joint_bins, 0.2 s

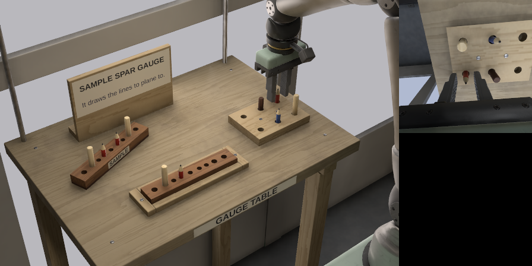R joints 6 14 -1 108 1 57 -8, 490 -59 43, 0 0 -100, 0 100 0, 30. Torso joints 401. Camera -380 784 850, 65 -46 -61, -59 -81 -1

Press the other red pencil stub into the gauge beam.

128 128 128 129 128 127 128 69 128
